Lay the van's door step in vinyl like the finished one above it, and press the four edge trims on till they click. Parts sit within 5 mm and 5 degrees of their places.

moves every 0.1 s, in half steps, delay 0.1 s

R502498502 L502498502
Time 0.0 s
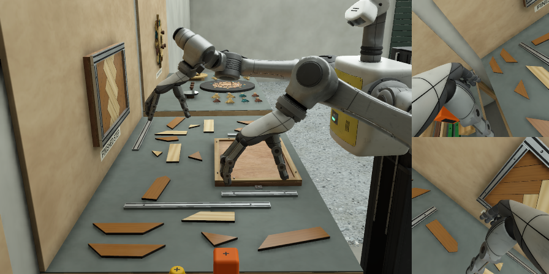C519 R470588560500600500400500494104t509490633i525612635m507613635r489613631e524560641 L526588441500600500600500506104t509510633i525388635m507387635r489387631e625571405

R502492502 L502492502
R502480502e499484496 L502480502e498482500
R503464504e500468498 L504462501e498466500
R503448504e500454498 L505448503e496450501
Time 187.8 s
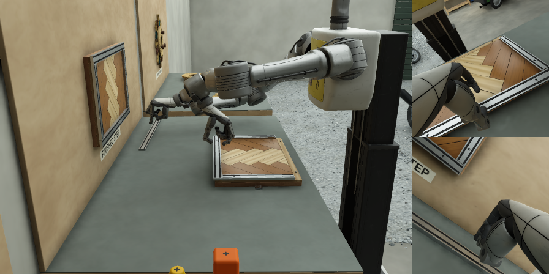C519 R436630688450587499413450499000t522548587i519550634m506547580r489544571e561608729 L510626596486596477401487505020t516474622i517424624m507453580r489457571e521554535

Ri499502501
Rt499501508i498511503
Rt496493530i497530505
Rt490468545i497548502
Rt488450537i499549497
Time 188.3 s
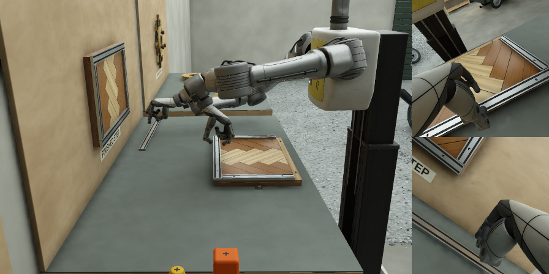C519 R436630688450587499413450499000t520546607i517570638m506547580r489544571e561608729 L510626596486596477401487505020t516474622i517424624m507453580r489457571e521554535

Rt491455518i500534496
Rt495471502
Rt498487498
Rt499494498i500501500
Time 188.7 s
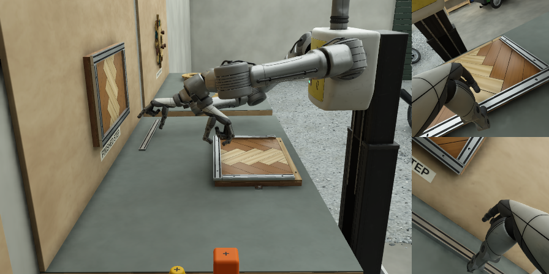C519 R436630688450587499413450499069t509494634i516612634m506547580r489544571e561608729 L510626596486596477401487505020t516474622i517424624m507453580r489457571e521554535

Rt500499500i500493502
Rt501504500i500489501
R500498498500502498500t501507501i500487501
R500498498498500496500t502509500i500489499
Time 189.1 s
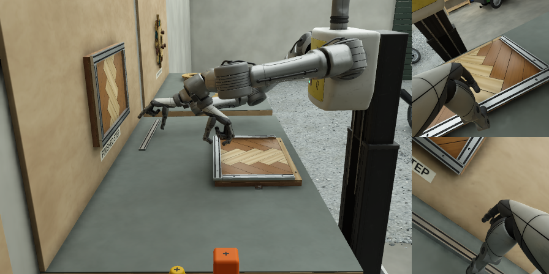C519 R436630688450587499413450499065t509494634i516603636m506547580r489544571e561608728 L510626596486596477401487505020t516474622i517424624m507453580r489457571e521554535

R500496498498500492500t502510500i500490496
R502496498496500490500t502510499i500490493
R500498496496500490500t502510496i500490491
R498498498494500488500t502510492i500491492
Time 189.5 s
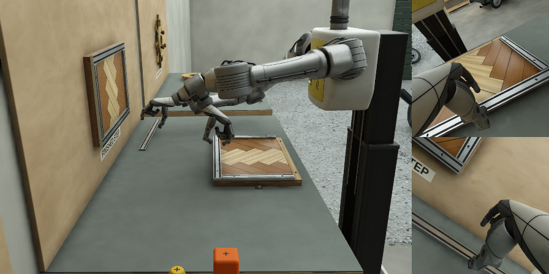C519 R436630687456590497410455500045t511506633i516588630m506547580r489544571e559605729 L510626596486596477401487505020t516474622i517424624m507453580r489457571e521554535

R498496498494500484500t503510490i501490495
R498496498494498482500t502510492i500496498
R498498496493498480500t502510496i500497500
R498500496491500478500t500502502i500499500
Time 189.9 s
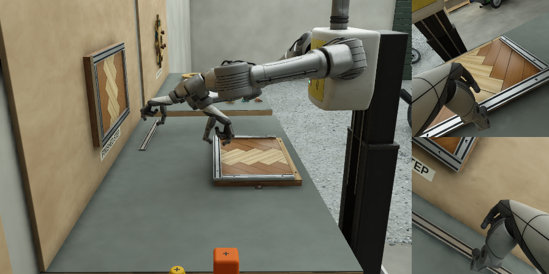C519 R435631687466594493406466501027t515520623i517579623m506547580r489544571e555599730 L510626596486596477401487505020t516474622i517424624m507453580r489457571e521554535

R498500496491500476500t499499503i501494498m500500499r500500499e466460499
R496500496491500474500t499496500i500498500m500500501r501500500
R494500496489500472500t500501497m500500501
R494500496489498472500m500500501r500500501
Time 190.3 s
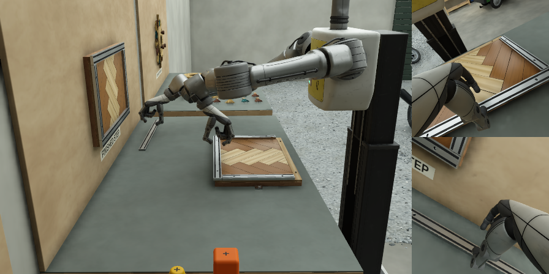C519 R435632686483598487401484503025t514519624i517575623m506547580r490544571e548591730 L510626596486596477401487505020t516474622i517424624m507453580r489457571e521554535

R496500496489498472500t501503499
R498498496489500472500t501505500
R498500496489500474500t500504499i500496498m500500499r500500499
R498506496492498482500t500501500i500500499m501500500r500500499
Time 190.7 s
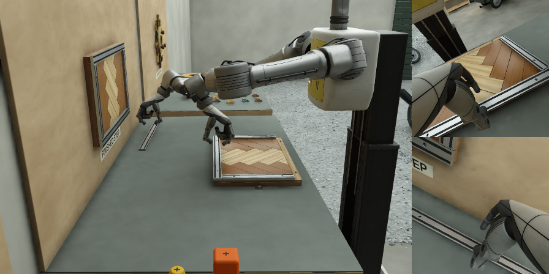C519 R434632685504598478400504503021t515524622i517576624m506547580r489544572e541585726 L510626596486596477401487505020t516474622i517424624m507453580r489457571e521554535

R500514496496500490500t500501500i500501500m501500500
R502522498m500500501
R502522498r500500501
R502518498
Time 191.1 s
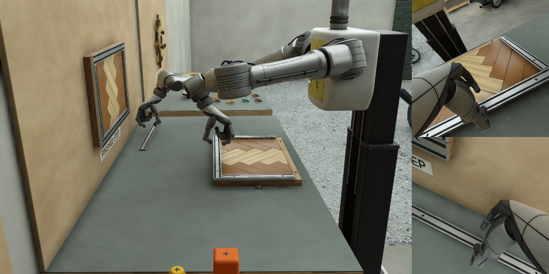C519 R434636685511596476401511502020t516525622i517576623m507547580r489544571e540585723 L510626596486596477401487505020t516474622i517424624m507453580r489457571e521554535

R502512500
hold
hold
hold
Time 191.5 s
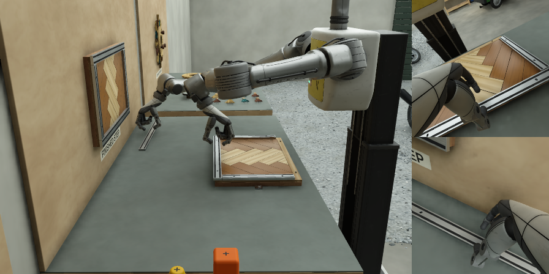C519 R434639685510596476401511502020t516525622i517576623m507547581r489544572e540586723 L510626596486596477401487505020t516474622i517424624m507453580r489457571e521554535

R504504498500498500500
R506510498500498498500
R506516498
R504516498
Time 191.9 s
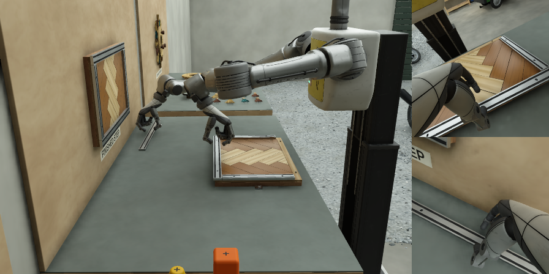C519 R435641685511596476401512501020t516525622i517576623m507547581r489544572e540586722 L510626596486596477401487505020t516474622i517424624m507453580r489457571e521554535

R504514498
R504510500
R502504500
R502500498
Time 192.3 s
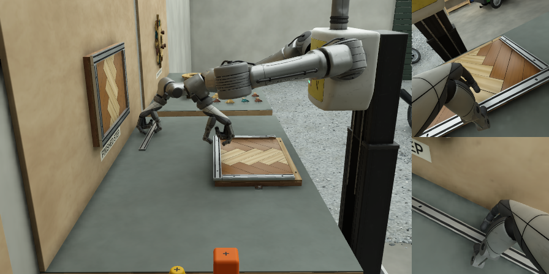C519 R435644685512596476401512501020t516525622i517576623m507547581r489544572e540588721 L510626596486596477401487505020t516474622i517424624m507453580r489457571e521554535

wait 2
Rt500502500i500499500
Rt501505500i501496500
hold
Rt501505500i500496500
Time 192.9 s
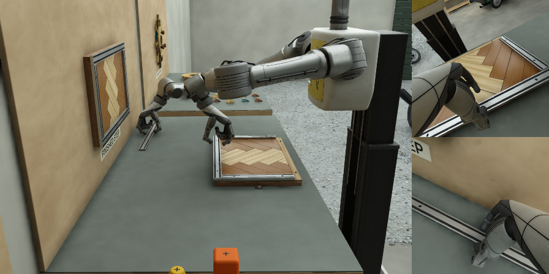C519 R435644685511596476401512501016t516528622i518574623m507547581r489544572e540588721 L510626596486596477401487505020t516474622i517424624m507453580r489457571e521554535

Rt501505500i500496500
Rt501505500i500496500
Rt500499500i500498500
Rt500504498i500495498m500500499r500500499
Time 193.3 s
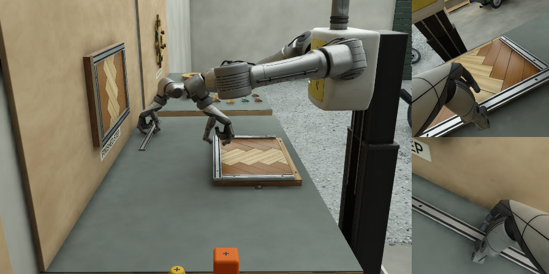C519 R435644685511596476401512501011t517532623i518571624m507547581r489544572e540588721 L510626596486596477401487505020t516474622i517424624m507453580r489457571e521554535

Rt500505498i501495498m500500497r500500497
R502496498t501507498i501494498m500500496 L502498496500496500500
R502492498t501508498i501494498r500500497 L502498492500492500500
R502484498t501509498i501493498m500500497r500500497 L502498486500486500500
R504474498t501509497m500500497r500500497 L503498480500480500500
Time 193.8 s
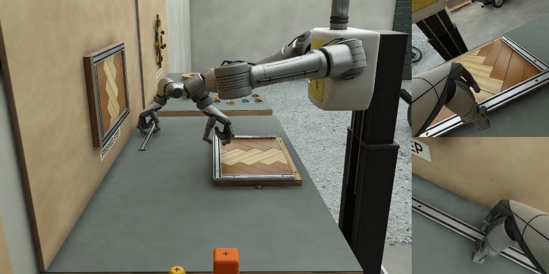C519 R435643685512596476401512501010t517532622i518570623m507547577r489544568e540587722 L510626595487596476401487501020t516474622i517424624m507453580r489457571e522554533

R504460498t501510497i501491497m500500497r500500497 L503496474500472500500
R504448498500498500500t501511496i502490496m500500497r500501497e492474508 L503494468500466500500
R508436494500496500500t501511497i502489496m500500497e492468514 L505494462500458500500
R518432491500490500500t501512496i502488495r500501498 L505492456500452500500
